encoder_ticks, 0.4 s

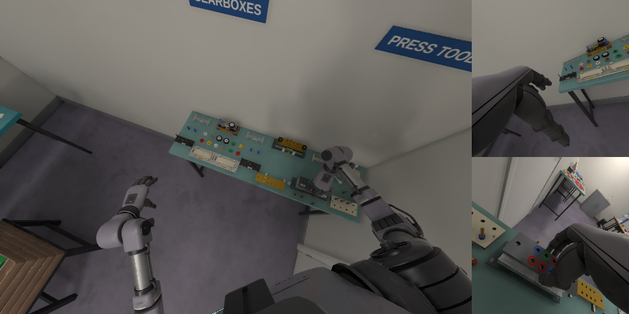R joints -12 41 89 67 -104 -140, 217 -470 95, 2 2 -100, -75 66 0, 44, tips 14 16 124, 23 75 126, 5 75 126, -12 43 56, -28 40 51. L joints -14 14 123 22 -59 -7, 436 277 231, 21 -9 -97, -94 24 -23, 96, tips 15 12 123, 26 -105 124, 5 -106 125, -16 -106 122, -40 -102 103. Torso joints 646. Base. Camera 212 -19 933, 34 -12 -93, -35 -94 0
1907,2520,3057,2805,859,452,44,14,16,124,23,75,126,5,75,126,-12,43,56,-28,40,51,1887,2209,3449,2297,1382,1972,96,15,12,123,26,-105,124,5,-106,125,-16,-106,122,-40,-102,103,646,0,0,2048

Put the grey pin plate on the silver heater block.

1915,2510,3041,2793,861,440,29,18,50,114,22,57,121,5,57,120,-12,43,56,-27,40,51,1888,2208,3449,2297,1382,1971,96,15,12,123,26,-105,124,5,-106,125,-16,-106,122,-40,-102,103,646,0,0,2048
